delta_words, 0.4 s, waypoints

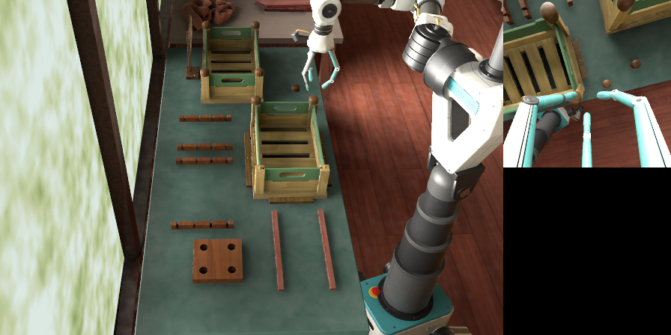R 239 1158 1562, -1 100 -1, 68 1 74, 46, tips 0 -30 199, 25 15 199, -26 15 199. Base. Camera 1328, 2 71 71, 100 -2 0

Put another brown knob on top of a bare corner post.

R right 8 down 82 away 71 tipright 1 open 1t500500500i500500500m500500500 B500500500
